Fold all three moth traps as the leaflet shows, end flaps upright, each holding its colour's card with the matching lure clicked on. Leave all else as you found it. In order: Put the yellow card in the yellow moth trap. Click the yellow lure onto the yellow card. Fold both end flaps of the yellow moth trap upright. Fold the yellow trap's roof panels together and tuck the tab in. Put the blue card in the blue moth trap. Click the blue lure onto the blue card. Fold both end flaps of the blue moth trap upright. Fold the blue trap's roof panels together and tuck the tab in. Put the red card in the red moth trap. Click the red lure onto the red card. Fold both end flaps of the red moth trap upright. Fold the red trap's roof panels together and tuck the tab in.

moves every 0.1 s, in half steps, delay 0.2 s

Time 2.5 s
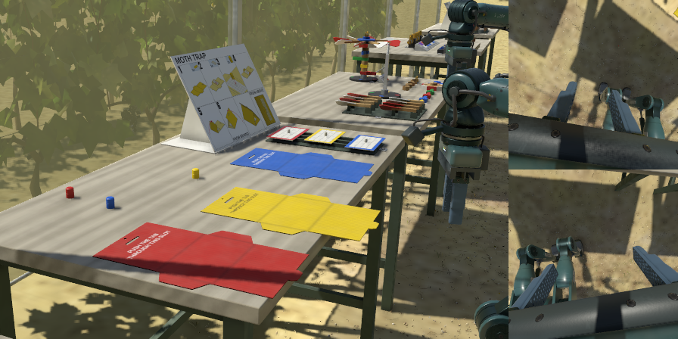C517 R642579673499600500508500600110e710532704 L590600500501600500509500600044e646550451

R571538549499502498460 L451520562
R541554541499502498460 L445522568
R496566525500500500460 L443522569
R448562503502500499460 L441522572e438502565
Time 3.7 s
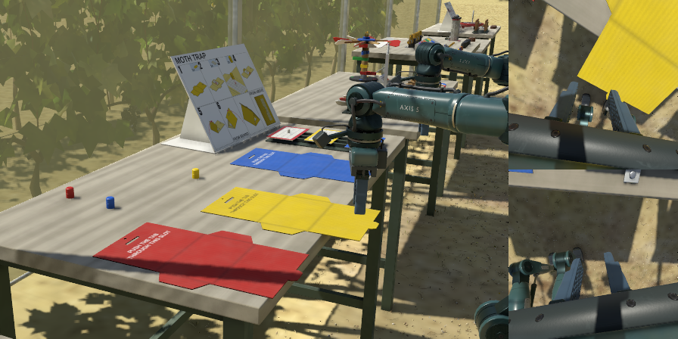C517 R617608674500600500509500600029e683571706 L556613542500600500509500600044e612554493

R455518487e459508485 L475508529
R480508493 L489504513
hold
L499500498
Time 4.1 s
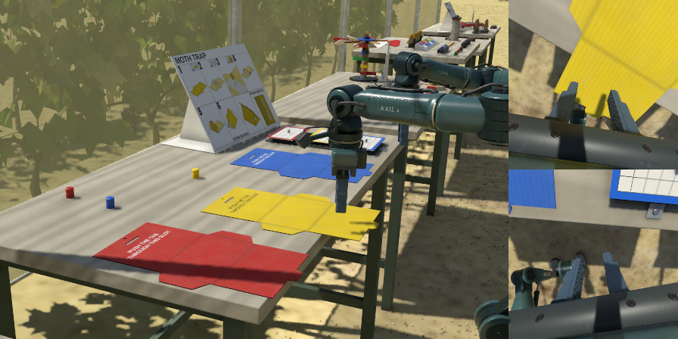C517 R607612670500600500508500600029e673575702 L550615550500600500509500600044e609556504

R500500500
hold
L500500500 B505500497
B515499492
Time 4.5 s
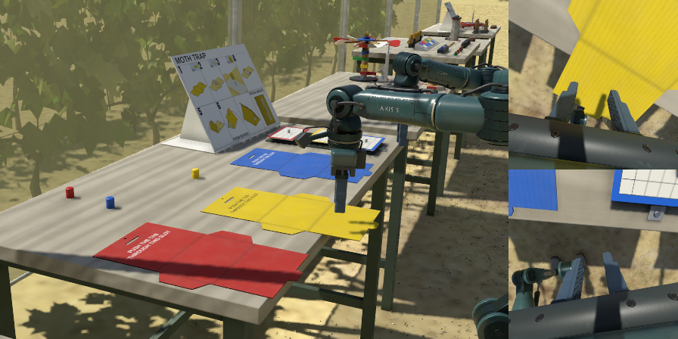C517 R607612670500600500508500600029e673575702 L550615549500600500509500600044e609556504

B527498486
B537497481
B545496477
B552495473
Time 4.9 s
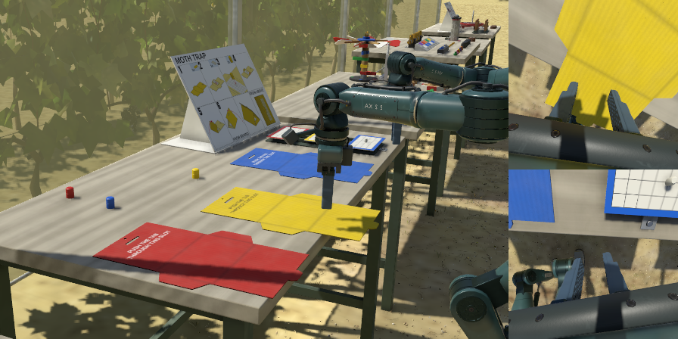C517 R600612675500600500512500599029e668575705 L540615557499600500513500599044e597556509

B559494470
B564493467
B566493465
B567493465
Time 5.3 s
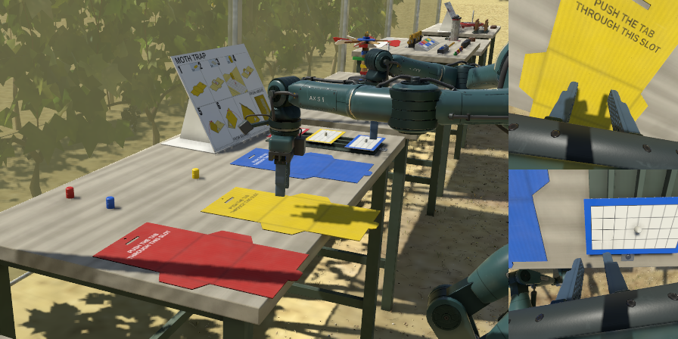C517 R585612689500600500521500598029e655575713 L514615577500600500521500598044e567556524

B566494465
B563494467
B559494469
B553495472
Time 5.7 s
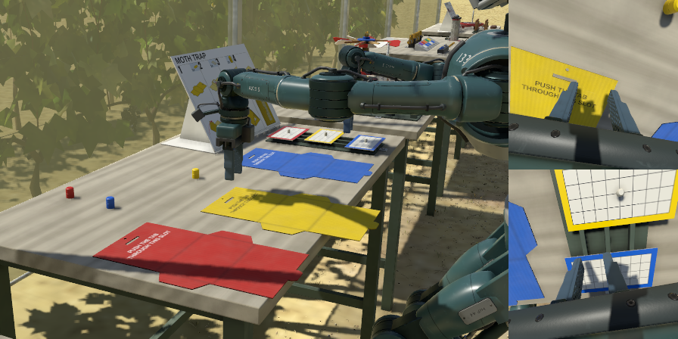C517 R570612707500600500531500595029e642575723 L488615603500600500532500595044e535556545

B545496476
B536497481
B527497486
B516498492
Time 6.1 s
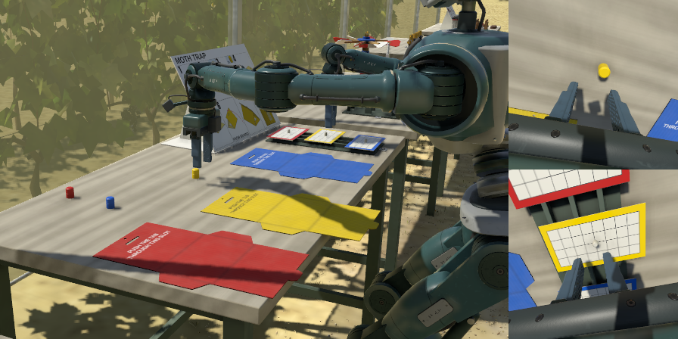C517 R560612721500600500538500592029e633575731 L470615623500600500539500592044e513556561

hold
hold
hold
hold
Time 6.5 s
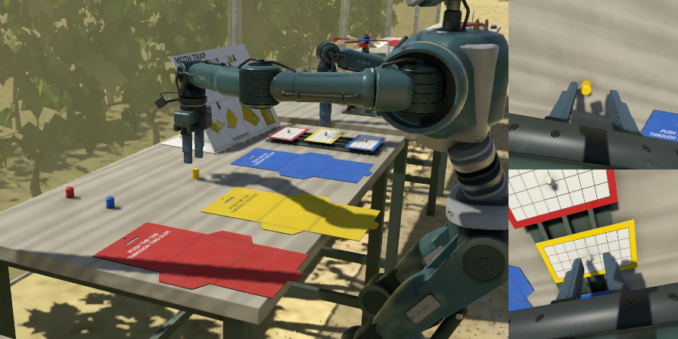C517 R559612724500600500539500592029e632575733 L467615627500600500540500592044e509556565

hold
hold
R501508495 L502510492
R500518488 L503522486
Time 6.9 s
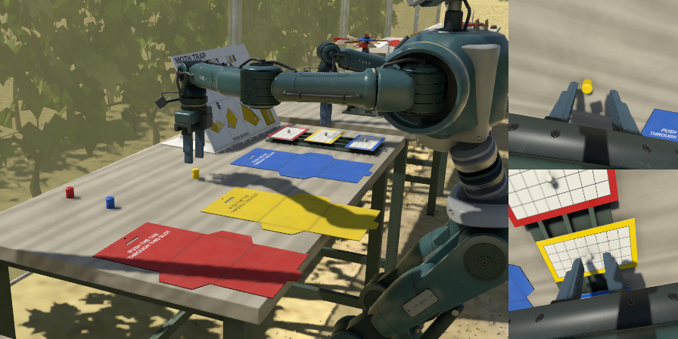C517 R559612724500600500539500592029e632575733 L467615627500600500540500592044e509556565

R501526490 L503530486500498500500
R500530493500498500500 L504532491
R501528497 L502530496
R502522499 L501526497
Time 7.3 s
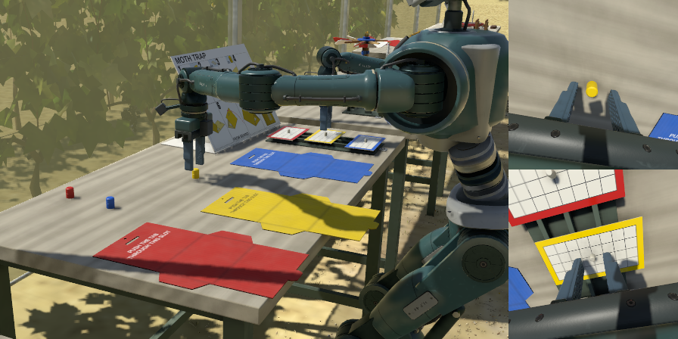C517 R559617722500600500539500592029e632576733 L468621624499600500539500592044e509559562

R500514500 L500516500
R500504500
L500500500
R500500500500500500471 L500500500502500499460
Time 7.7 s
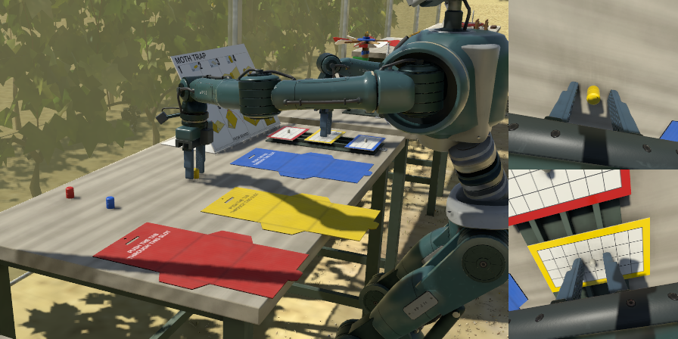C517 R559620722500600500539500592029e633577732 L468624624500600500539500592044e509560562

L500500500502500499460
R500500500 L500500500500500500460
L500500500500500500466
hold
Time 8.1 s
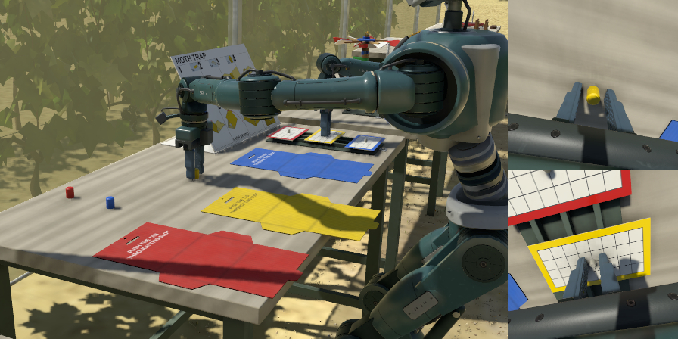C517 R559620721500600500538500592009e633577732 L468624624500600500539500592025e509561562

hold
hold
hold
R500484500 L500490500
R499466498 L500478500
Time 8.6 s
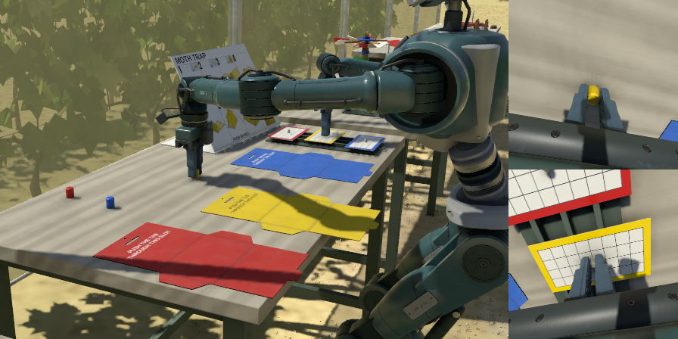C517 R559620721500600500539500592008e633577732 L468624624500600500539500592017e509561562

R491446485500504500500e481486504 L503466501500502500500
R480436466500510500500e465470507 L508458502500504500500
R467448441502518499500e447466506 L517450506500508500500
R457468421502522499500e432474499 L527450510500514500500
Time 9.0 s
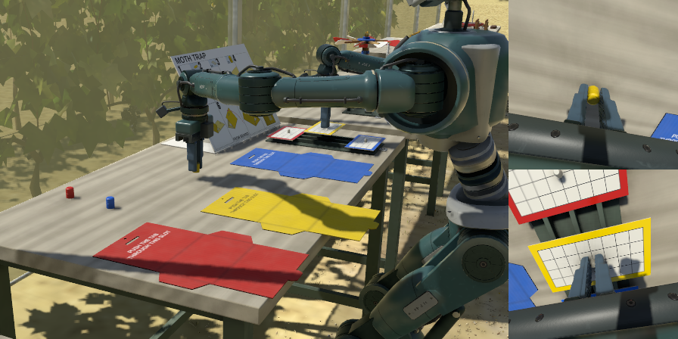C517 R557610718500600500542500591008e629573733 L469618624500600501540500591017e508558561

R451478410500524500500e427476495 L540454516500522500500
R451480410498526501500e424470489 L551460519499528498500
R451480410498526501500e420470482 L557462522500530500500
R450480411500526500500e416468476 L557464522500530500500
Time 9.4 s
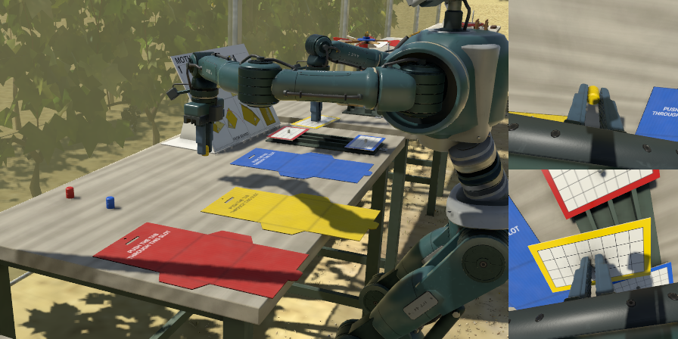C517 R547604700500600500557500582008e613567733 L477608627500600500554500584017e508553559

R450480411500526500500e417470470 L556466520500530500500
R451480410500524500500e418466463 L554468521499530498500
R453480414500524500500e422470458 L548472518499526498500
R457480421501522502500 L541476515500522500500
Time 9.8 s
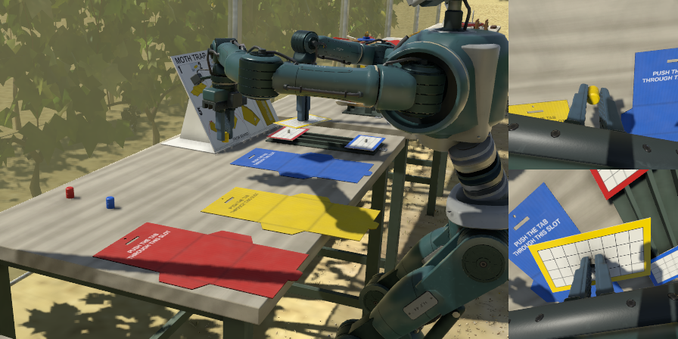C517 R537599680500600500571499570008e594560726 L489600632500600500571500570017e508549560

R467486441501518502500 L532482511500516500500
R478490462498512501500e471482478 L521486508500510500500
R490496483 L510494506500506500500
hold
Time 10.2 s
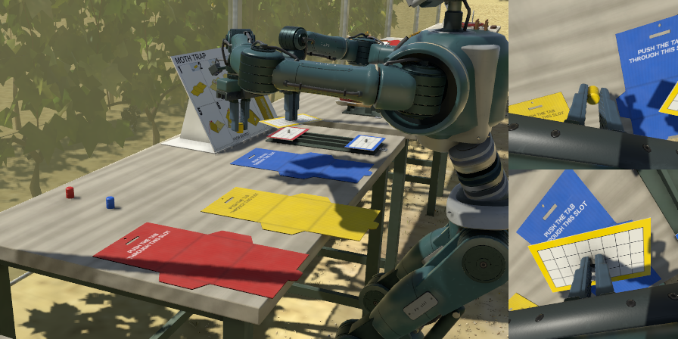C517 R529596667500600500580500560008e583556718 L496596634500600500580500560017e509547561

L500500500
hold
B499500501
B498503507
B495509518
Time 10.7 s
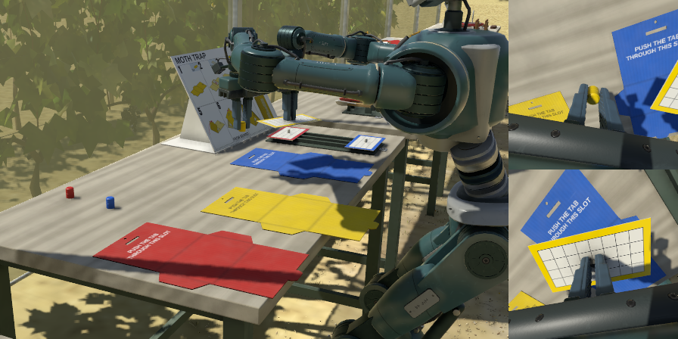C517 R529596666500600500580500560008e582555718 L497596634500600500580500560017e509547561

B491516530
B487522542
B484526552
B481529559
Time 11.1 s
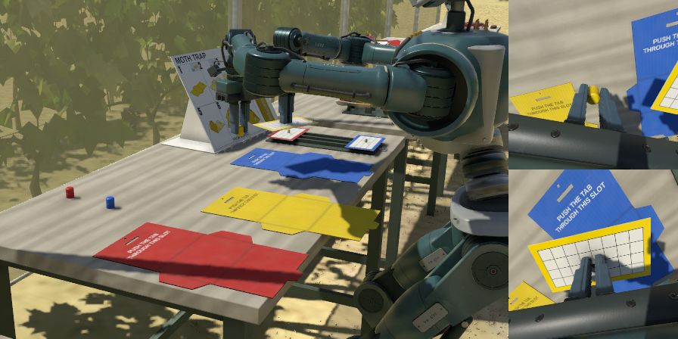C517 R525596652500600500575500566008e574555708 L495596617500600500575500566017e514547545

B479532564
B478534567
B479534568
B480532565
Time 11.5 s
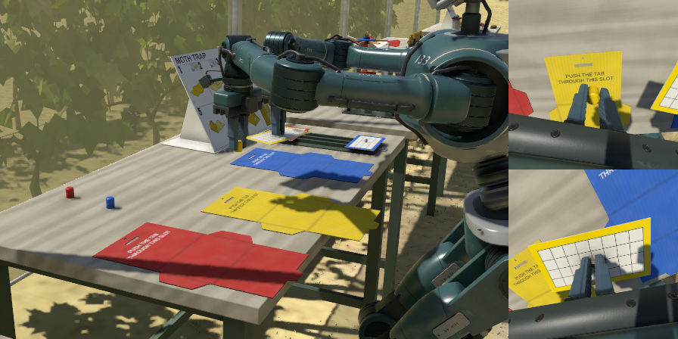C517 R520596617500600500561500579008e557555681 L498596577500600500561500579017e529547509

B481529560
B483526553
B487521543
B490516532
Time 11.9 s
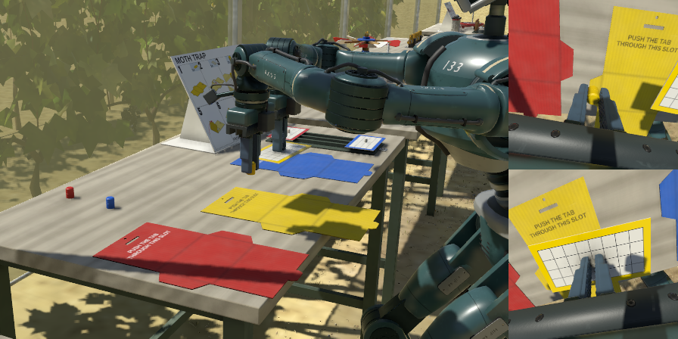C517 R522596583500600500545500589008e547555653 L507596540500600500546500589017e550547479

B494510520
hold
hold
hold
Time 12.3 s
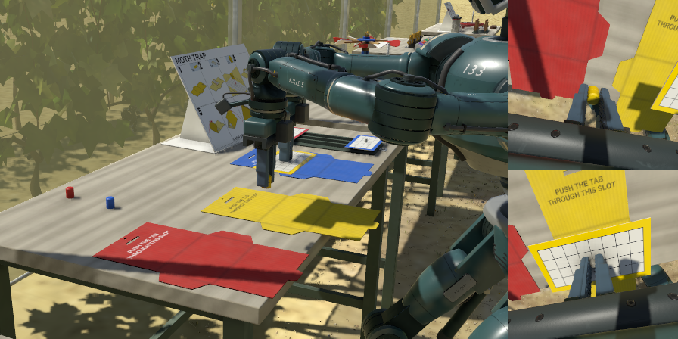C517 R524596570500600500539500592008e544555642 L512596526500600500540500592017e560547469

hold
hold
hold
hold
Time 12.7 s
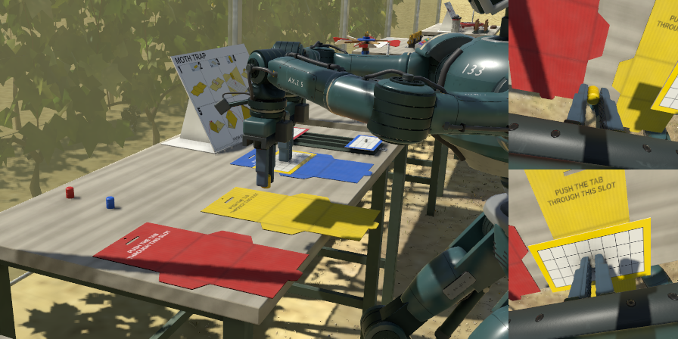C517 R524596571500600500539500592008e544555643 L512596527500600500540500592017e559547470

R503512498
R508530498
R513554495
R518574492
R523584491
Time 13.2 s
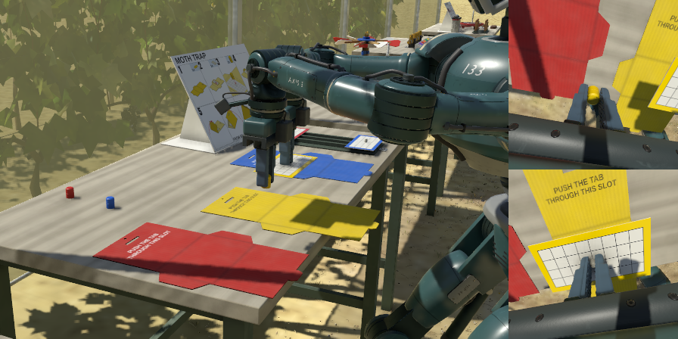C517 R525600571500600500539500592008e544558643 L512596527500600500540500592017e559547470

R523584491
R518564494
R510544497
R503530498
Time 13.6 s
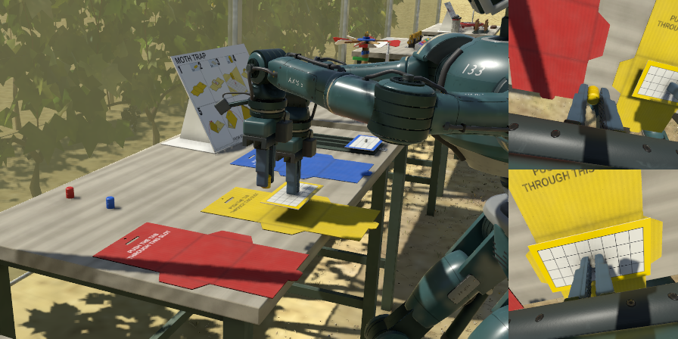C517 R529618569500600500539500592008e545567643 L512596527500600500540500592017e559547470

R502520499
R500510500
hold
hold
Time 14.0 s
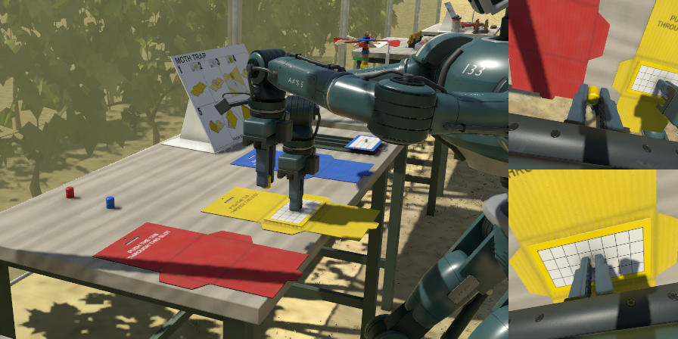C517 R530623568500600499540501592008e546569643 L512596527500600500540500592017e559547470

R501502502502500499512
hold
R500502500
hold
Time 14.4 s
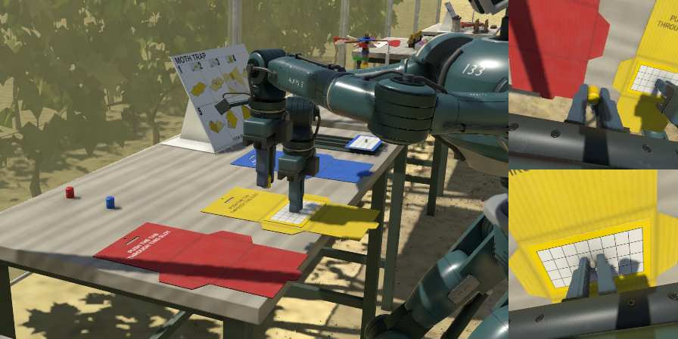C517 R530624568501600500540500592020e546569643 L512596527500600500540500592017e559547470

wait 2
R500494500 L502502508
R499482498 L508506518
R502468508498500501480 L518512538
R511454526 L528518563
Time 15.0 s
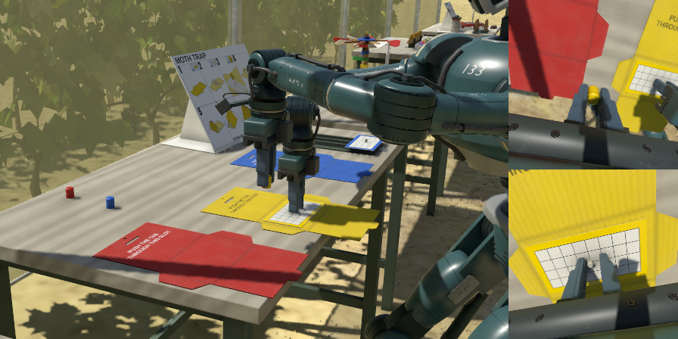C517 R530622568501600500540500592020e545568642 L513597529500600500540500592017e559547470

R521456551500500500500 L536524581
R530476570 L540528588
R537492582 L541528589
R538496587 L540526590e485504560
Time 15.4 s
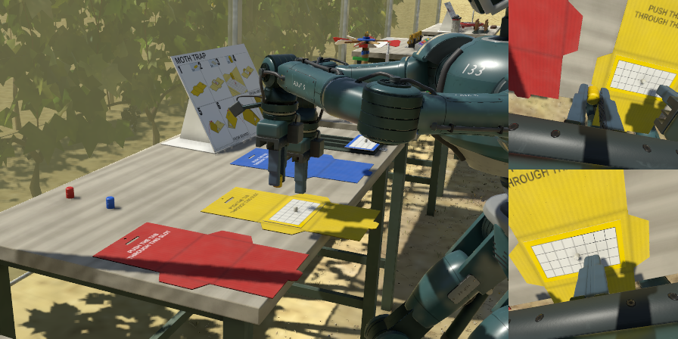C517 R534614578500600500539501592000e549564653 L520602545500600500540500592017e555550479

R537496582 L537532585
R535496579 L533542576
R529496564 L526544559502500499500
R519498544 L515536537
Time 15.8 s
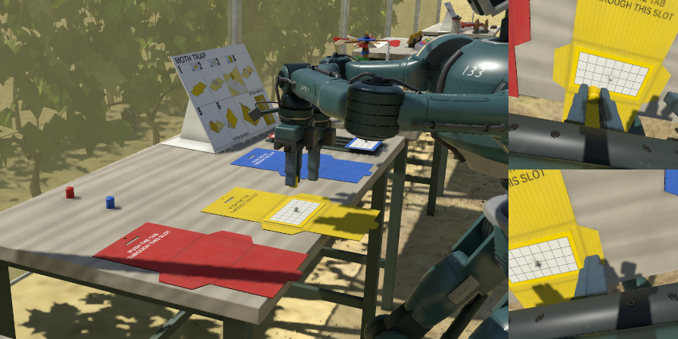C517 R542613596499600500539501592000e562563670 L528609563500600499540501592017e552552493

R510498524 L507522519
L504510507
hold
hold
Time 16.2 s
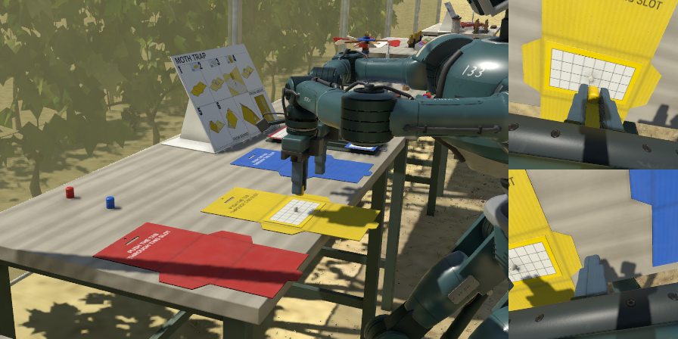C517 R545613603500600500539500592000e568562675 L530614569500600500540500592017e552556497

R500500500
L497506499
L493518497
L491528496
L491530496
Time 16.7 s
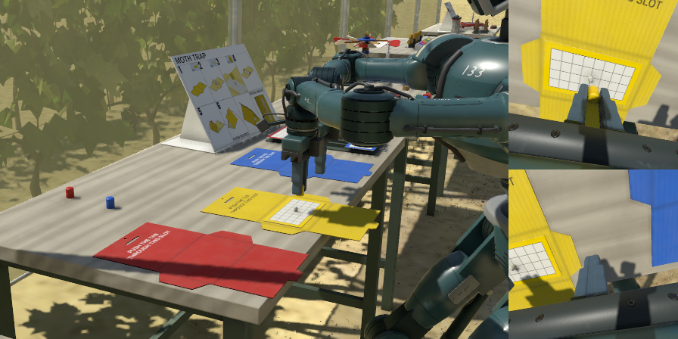C517 R545613603500600500539500592000e567562675 L530615568500600500540500592017e552557497

L495526499
L497520499
L498518501
L498518501
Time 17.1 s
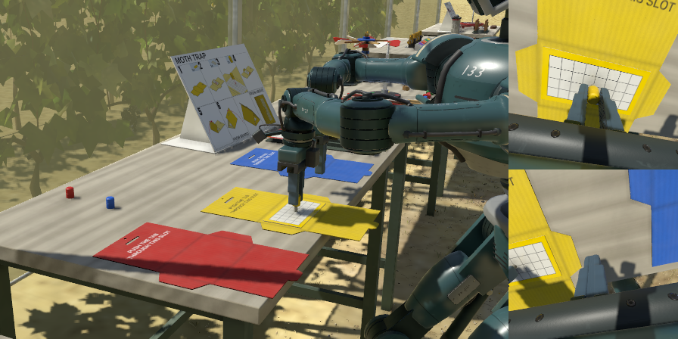C517 R545613603500600500539500592000e567562675 L529621568500600500540500592017e552560497

L500516500
L500516500
L500518500
L500518500
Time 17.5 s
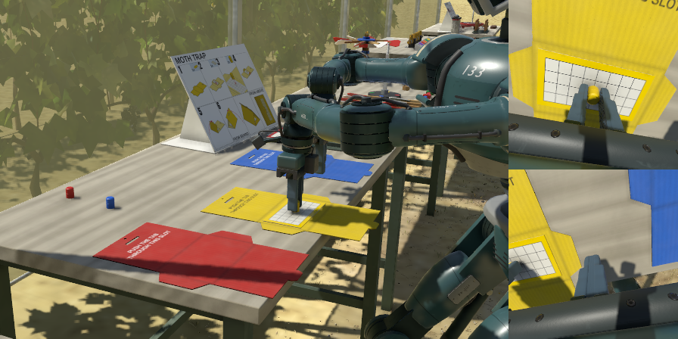C517 R545613603500600500539500592000e567562675 L528624568500600500540500592017e552561497

hold
hold
R497504499 L502508499
R496508498 L502502499
R498510497 L504500500499498498500
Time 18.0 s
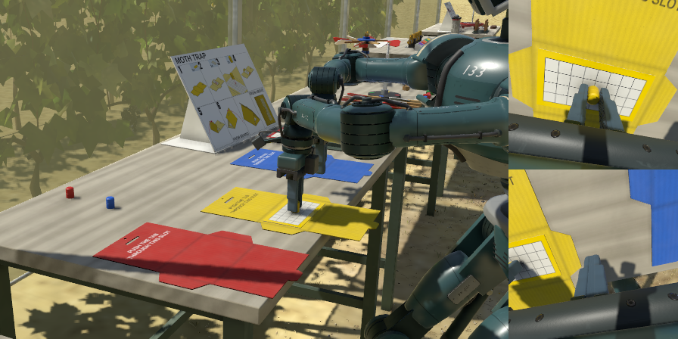C517 R545613603500600500539500592000e567562675 L528624568500600500540500592017e552561497

R500510496 L507500500500496500500
R498510497
R498510497 L503500501500500500514
R498510497
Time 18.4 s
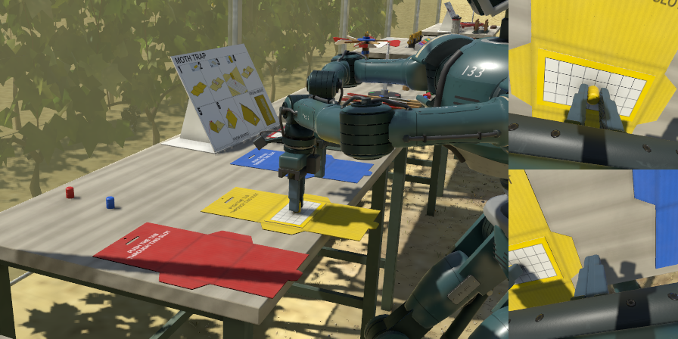C517 R545615602500600500539500592000e567563674 L529624568500600500538500592017e552561497

R498512497e497500495
R498514497e497500495
R500516496e497500499 L500498500
R500516496e497508495 L500484500
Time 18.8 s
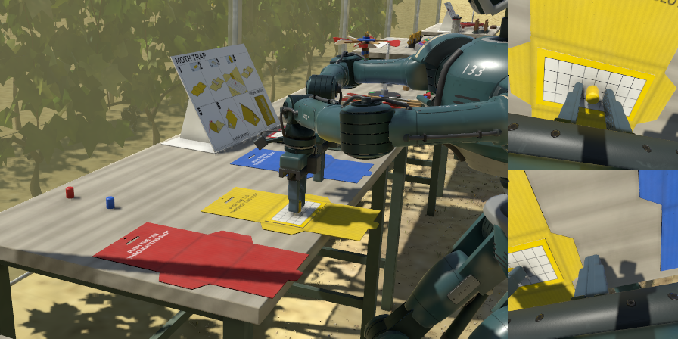C517 R544618601500600500539500592000e566564673 L529624568500600500539500592031e552561497

R497514495e497510495 L497466495500500500469
R497516495500498500500e496504498 L487458470
R499516494 L476462440
R498512497 L465480414e510484431
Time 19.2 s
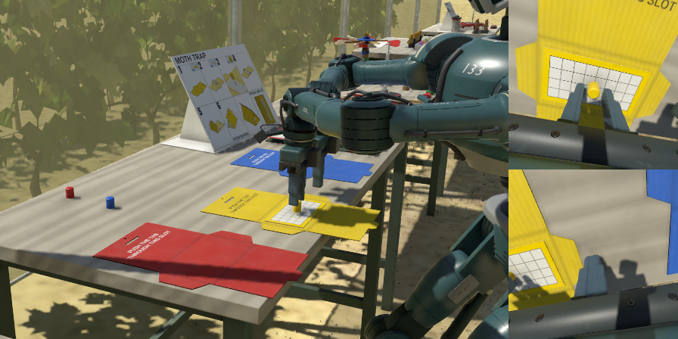C517 R544622600500600500539500592000e565565672 L528618566500600500539500592018e552558495

R499510498 L461498402e514490429
R500508500 L458510397
R500506500 L460516405
R500506500 L473538435
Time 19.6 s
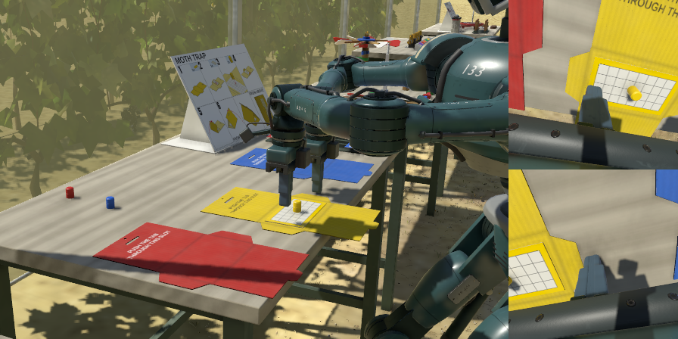C517 R544624599500600500539500592000e565566672 L520616546500600500539500592000e555556480

R500506500 L489556469
R500506500 L498550492
R500506500 L499530498
L498514501
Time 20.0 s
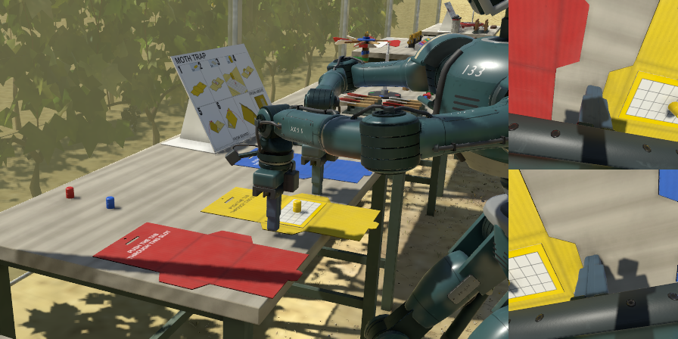C517 R544625599500600500539500592000e565566672 L517625536500600500539500592000e557561474

R500506500 L500506500
hold
hold
R498504492 L504504507
R496502486 L510502513
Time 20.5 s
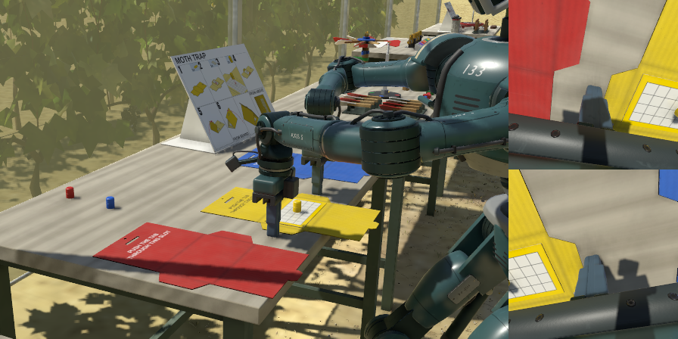C517 R544625599499600500539500592000e565567672 L516626536500600500539500592000e557562475

R494502482 L511502514
R495500487500498500500 L506502510502498499500
R497494490 L505496509
R498488492 L505488509
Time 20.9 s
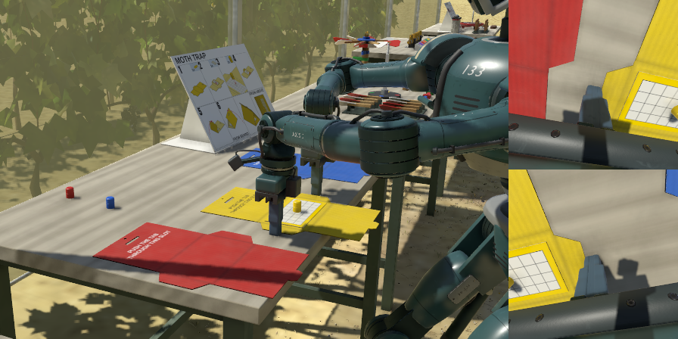C517 R543625597500600501538499592000e563567670 L518626538500600499538501592000e557562475

R497482490 L504482511
R497480490 L504482511
R497490495 L502490508
R501504502 L500502500
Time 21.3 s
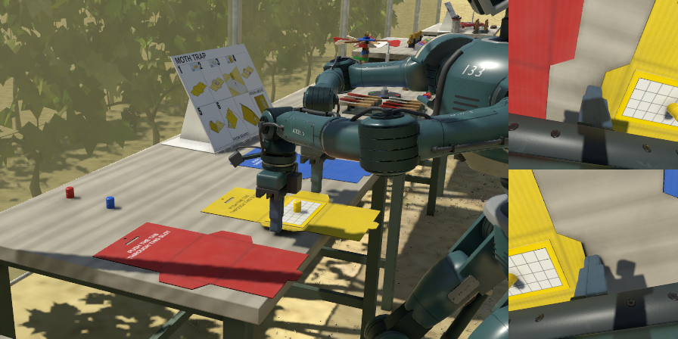C517 R543622597500600501538499592000e562566669 L518624538500600499538501593000e557560475

R502516508 L497514495e503500493
R502520508 L496520493
R501514502 L499512498
R499502494 L503502505
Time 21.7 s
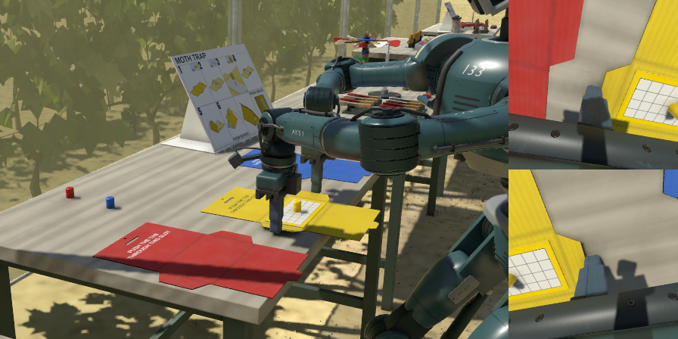C517 R543624598500600500538500592000e563567670 L518626538500600500538500593000e557561475

R496490489 L505492509
R495482491 L503484510
R497480490 L504480511
R496482489 L505482513
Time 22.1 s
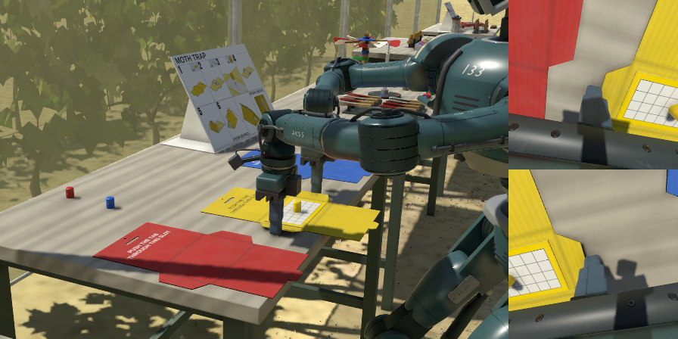C517 R543623597500600501538499592000e562566669 L518625538500600500538500593000e557560475

R495484487 L505484513
R493488488 L506486515
R494490485 L505490516
R493492484 L506494518
